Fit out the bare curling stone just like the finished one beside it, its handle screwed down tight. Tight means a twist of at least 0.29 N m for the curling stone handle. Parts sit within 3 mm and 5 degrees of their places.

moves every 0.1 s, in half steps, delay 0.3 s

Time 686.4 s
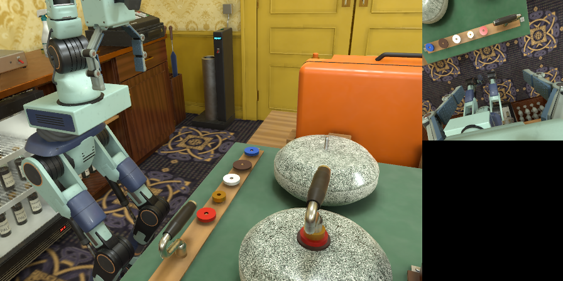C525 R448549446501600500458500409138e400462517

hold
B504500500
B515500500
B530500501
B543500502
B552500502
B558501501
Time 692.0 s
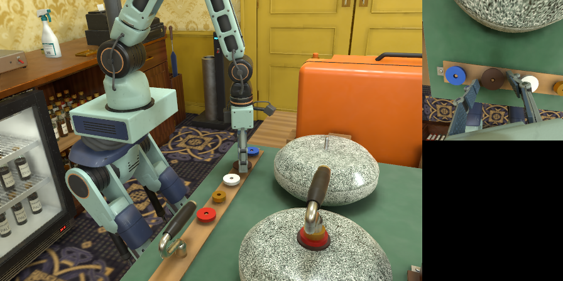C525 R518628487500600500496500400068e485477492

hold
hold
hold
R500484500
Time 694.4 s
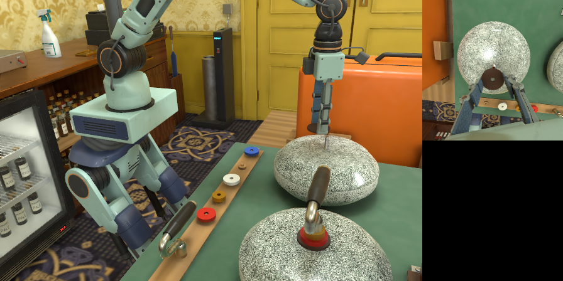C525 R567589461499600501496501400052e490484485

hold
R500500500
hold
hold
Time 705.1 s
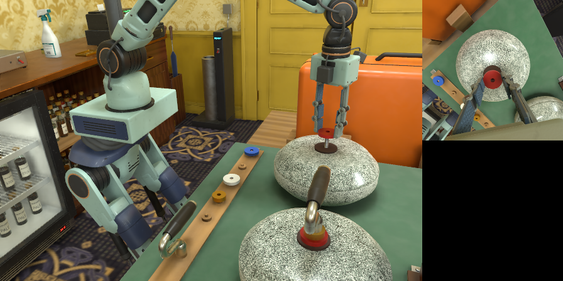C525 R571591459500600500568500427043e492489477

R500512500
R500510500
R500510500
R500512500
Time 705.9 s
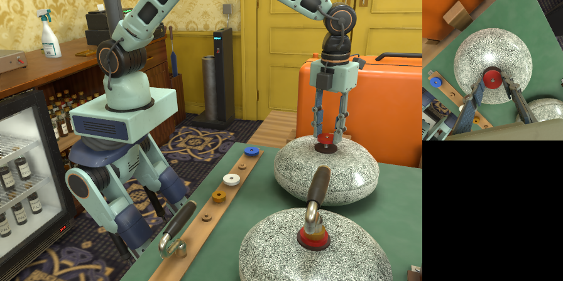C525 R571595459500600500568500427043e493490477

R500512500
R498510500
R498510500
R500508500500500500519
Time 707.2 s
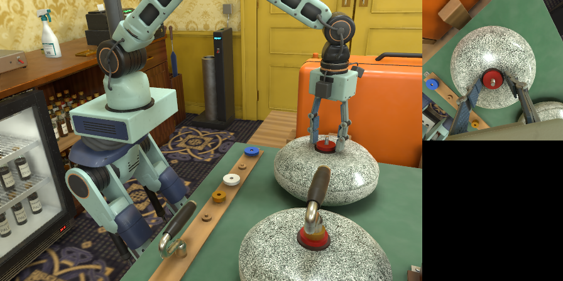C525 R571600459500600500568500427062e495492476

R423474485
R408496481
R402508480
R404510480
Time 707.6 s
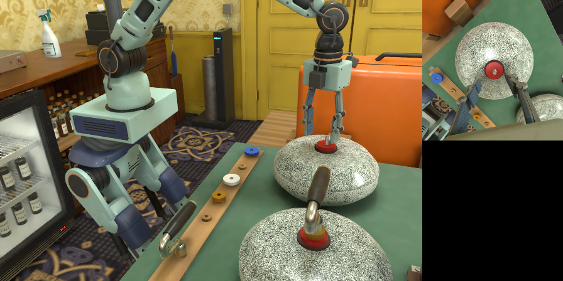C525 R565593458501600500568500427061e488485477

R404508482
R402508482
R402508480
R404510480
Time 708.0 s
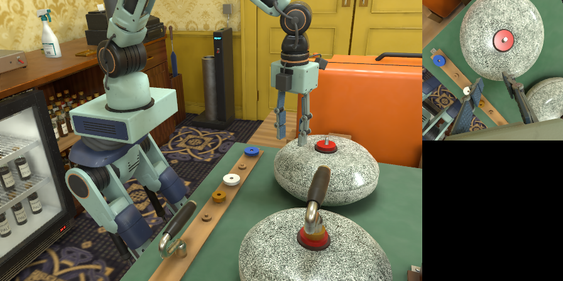C525 R544593454501600500568499427051e475476478

R402514480
R408518483
R412536483
R421554485
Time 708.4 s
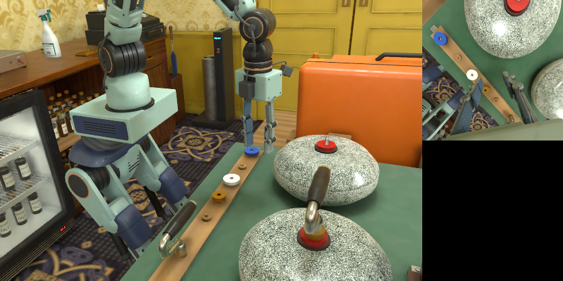C525 R522595450501600500568499427051e462470480

R445570489
R467574492
R482562497
R494540499
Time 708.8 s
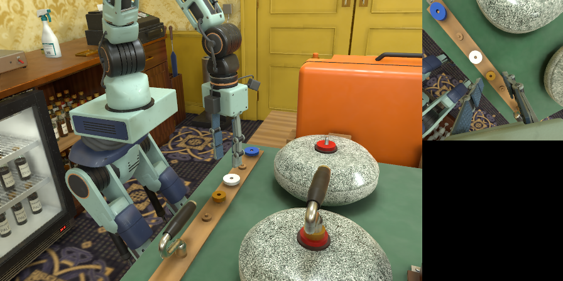C525 R504603447501600500568500427051e456468480

R498520502
hold
hold
hold
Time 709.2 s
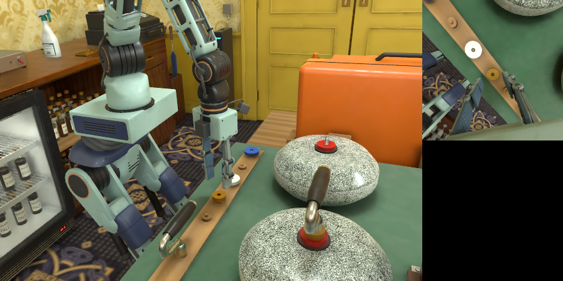C525 R499616446500600500568500427051e461472472

R502512500
R502524500
R500534500
R498536500
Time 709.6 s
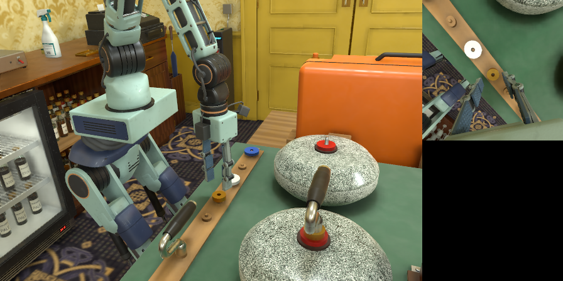C525 R499617446500600500568500427051e462473472

R500532500
R502524500
R500514500
hold
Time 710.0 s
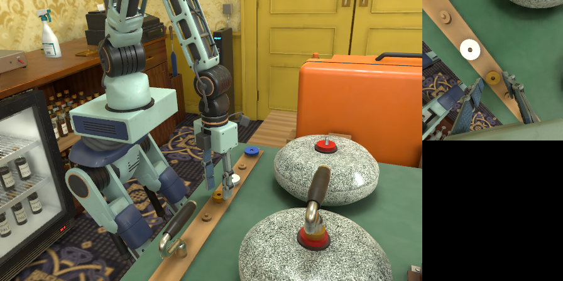C525 R499625446500600500568500427051e466476468

hold
R500498500500500500468
hold
hold
hold
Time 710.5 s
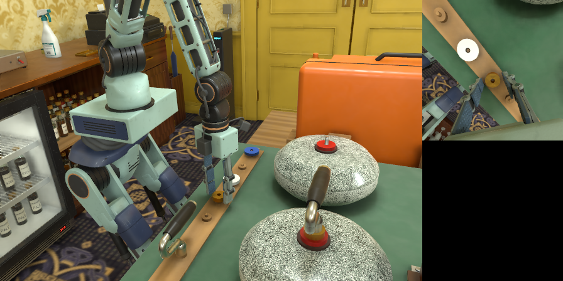C525 R499627446500600500568500427051e468478466

hold
hold
hold
hold
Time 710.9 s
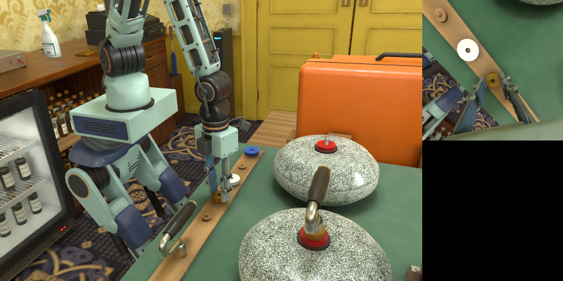C525 R499627446500600500568500427034e468478466

R500484500
R500466500
R500440500
R502416500
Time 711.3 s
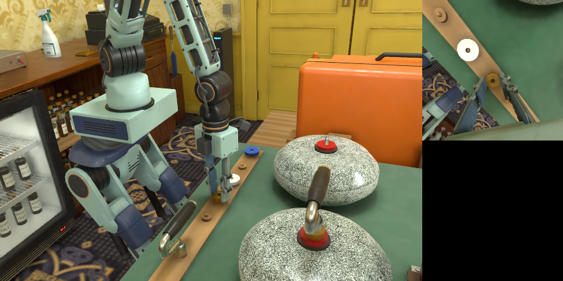C525 R499627446500600500568500427033e468478466

R508404501
R518398501
R536406506
R555414509
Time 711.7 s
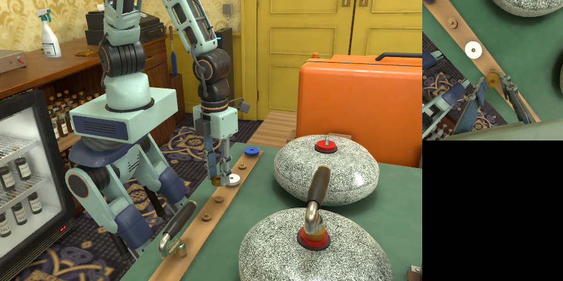C525 R499612446500600500568500427033e460472473

R575434515
R590452517
R598474518
R604490519
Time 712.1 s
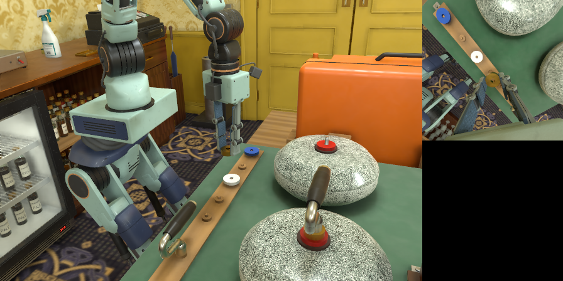C525 R508592447500600500568500427033e453466485

R604498521
R602500521
R604500521
R604502521
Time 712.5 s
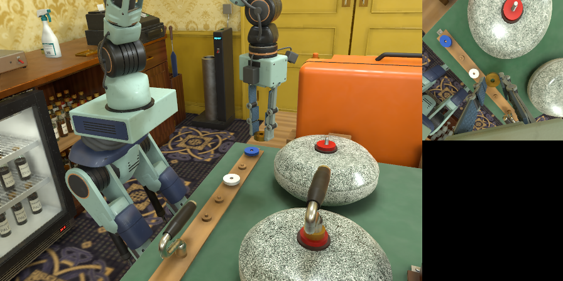C525 R530587451499600500568501427033e462469482

R602502521
R598502520
R586504516
R569508514
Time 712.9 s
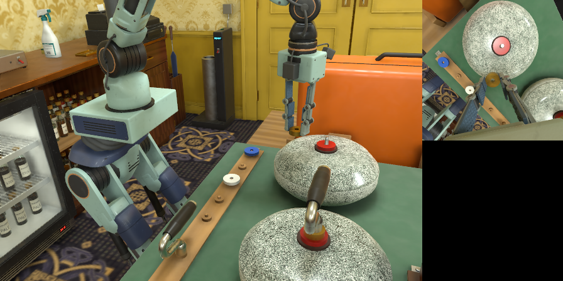C525 R553587456499600501568501427033e477477478

R539514507
R518520503
R506514501
hold
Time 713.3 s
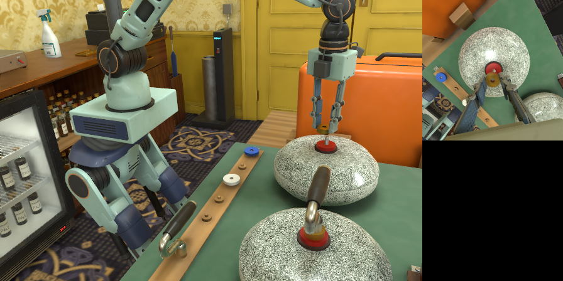C525 R570588459500600501568501427033e490487477

R498500500
R498500500
hold
hold
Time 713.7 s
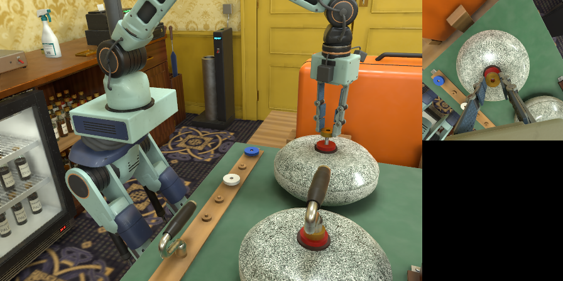C525 R571591459500600500568500427033e492489476

R500500500
R500502500
R500506500
R500508500
R500510500
R500510500
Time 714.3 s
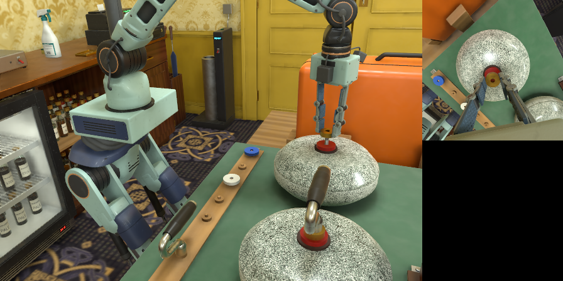C525 R571591459500600500568500427033e492489476

R500510500
R500508500
R500508500
R500508500
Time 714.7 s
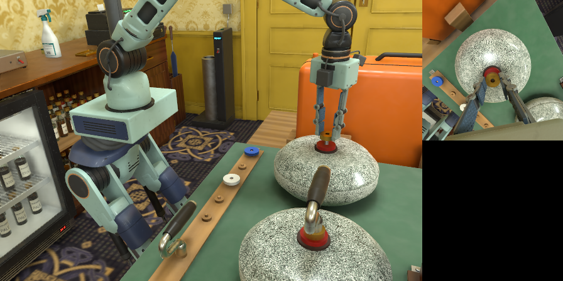C525 R571593459500600500568500427033e492490476

R500510502
R500510502
R500508500
R500508500
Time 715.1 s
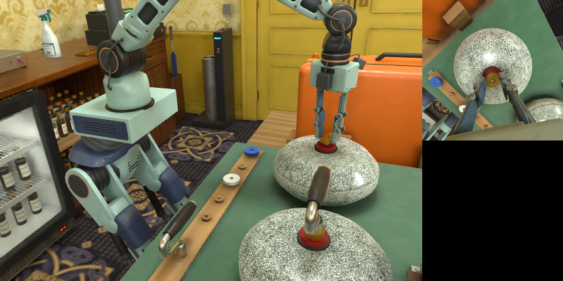C525 R571595459500600500568500427033e493490476

R500508500500500500517
hold
hold
hold
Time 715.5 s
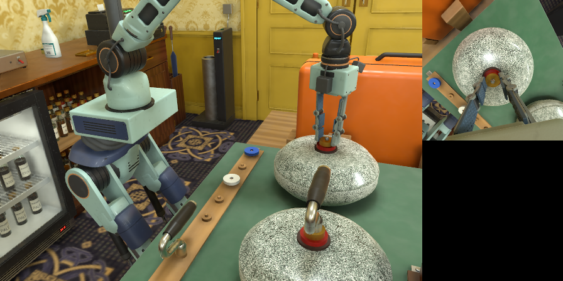C525 R571597459500600500568500427034e494491476

hold
hold
R498484498
R493466495500496500500
R473456481500492500500
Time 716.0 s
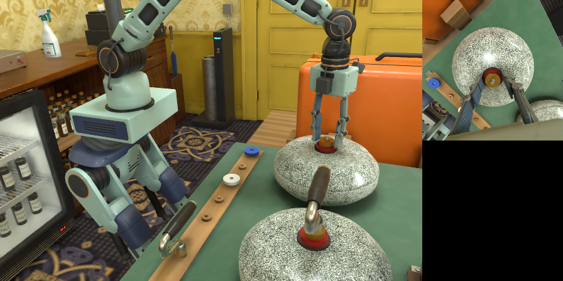C525 R571598459500600500568500427051e494491476

R447458465500490500500
R427476449500490500500
R418496446500490500500
R414506443500490502500
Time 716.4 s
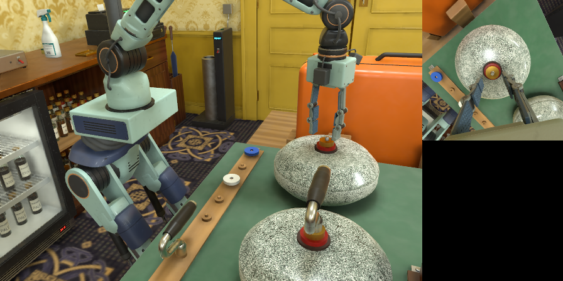C525 R567591457500600500571500430051e490488476

R413506441500490502500
R411506438500490500500
R412506443500490500500
R410506442500490502500
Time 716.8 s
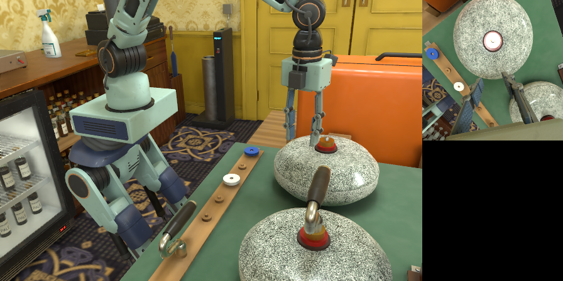C525 R549589445500600500576500435051e478480473

R414506443500492502500
R415506441500492500500
R411506440500490500500
R413506441500490502500
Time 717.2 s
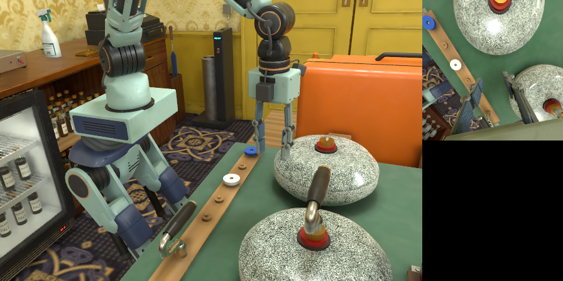C525 R529591432500600500581499441051e466475470

R414508443500490502500
R413508441500490502500
R411506440500490500500
R413506441500490500500
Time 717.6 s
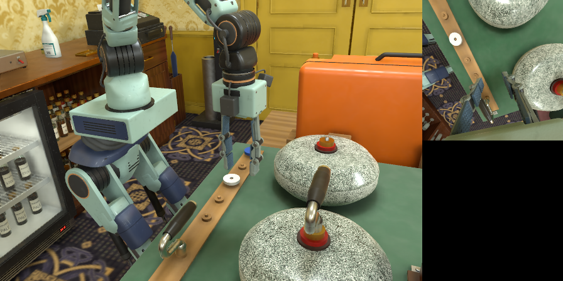C525 R510592419500600500585500447051e457473468

R413508441500492500500
R420512446500492502500
R429518454500492502500
R452526470
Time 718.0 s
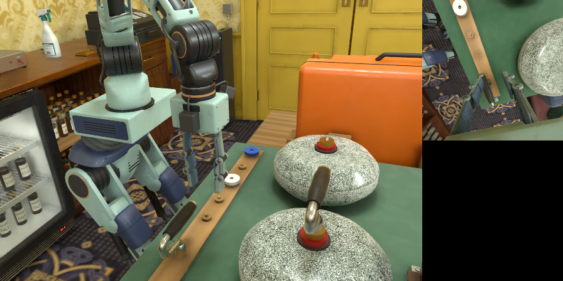C525 R490594407501600500589500454051e448473464

R478532484498498500500
R497520495
R500506500
hold
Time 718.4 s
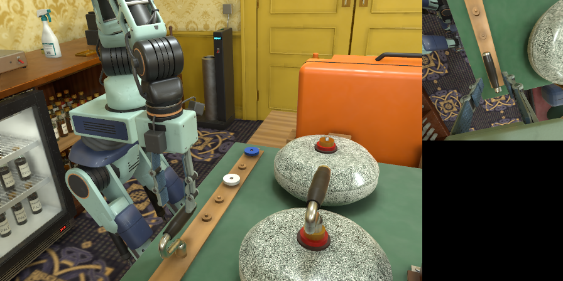C525 R477599398500600501591500458051e443476459

hold
R502512502
R500526502
R500538502
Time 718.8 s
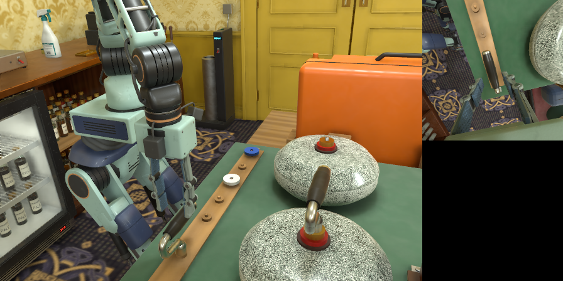C525 R477600398500600500591500458051e443477458

R500542502
R500538502
R500530500
R500516500
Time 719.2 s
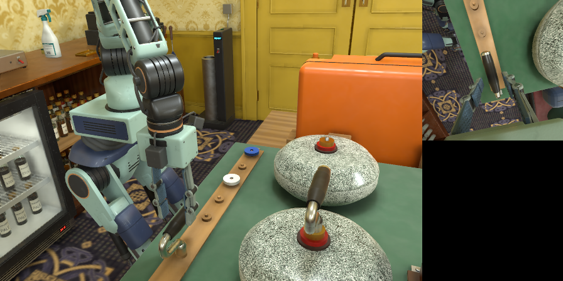C525 R477607398500600500591500458051e444478455

hold
hold
R500498500500500500460
hold
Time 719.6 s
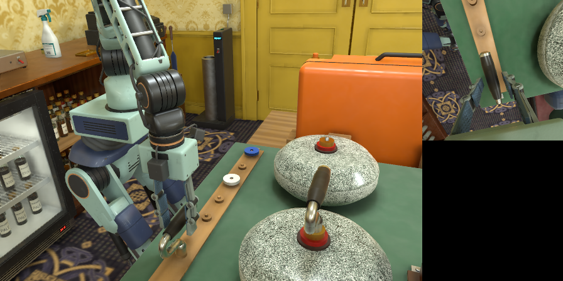C525 R477612398500600500591500458051e445481452

hold
hold
hold
hold
hold
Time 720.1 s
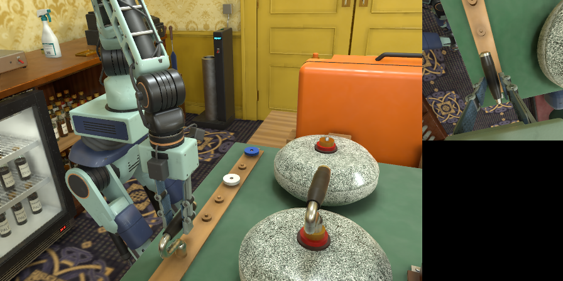C525 R477612398500600500591500458028e445481452

hold
R500484500500498500500
R500464500
R500440500500496500500
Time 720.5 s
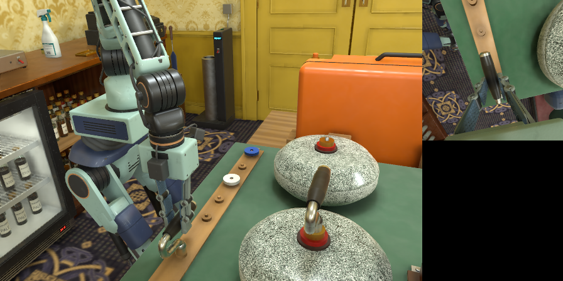C525 R477612398500600500591500458026e445481452

R500422500500496500500
R506406501500494500500
R515396507500492500500
R528400517500492500500
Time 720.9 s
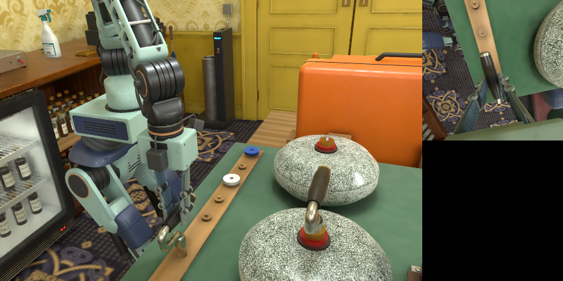C525 R477605399500600500592500460026e443478456

R544410530500492500500
R564428541500490502500
R579452552502490502500
R586472557502492500500
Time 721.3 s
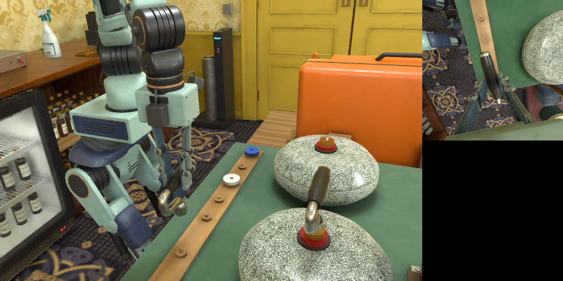C525 R480584400500600500594499465026e442471466

R589486560500492498500
R589494560500492498500
R591498560500494500500
R591500560500494500500
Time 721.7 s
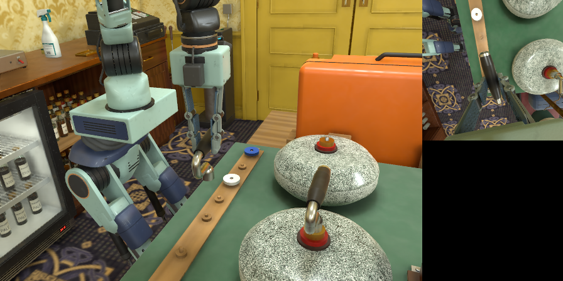C525 R496572411499600500596501471026e446468473

R591498560500492498500
R593498562500492498500
R591498560500494498500
R591500560500494500500e545520487
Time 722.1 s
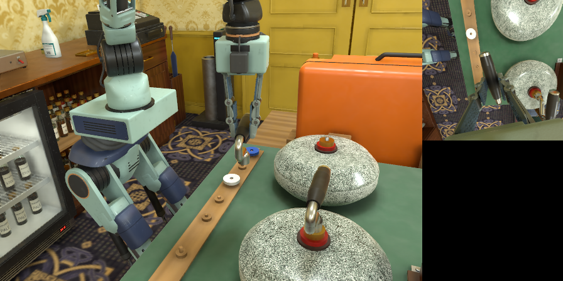C525 R516572424499600500597501476026e453469474

R591500562500492500500
R591500562500492498500
R591498562500494498500
R591498560500494498500
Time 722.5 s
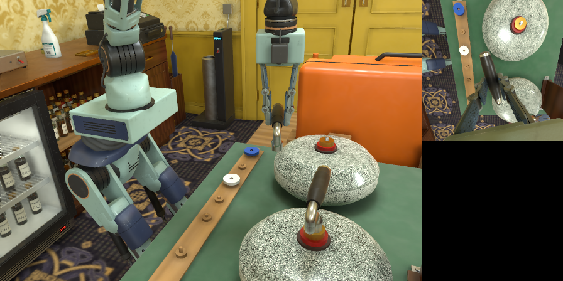C525 R536571437499600500598501481026e463473472

R588500557500492498500
R577502551500494498500
R562506541498496498500
R536514524500496500500
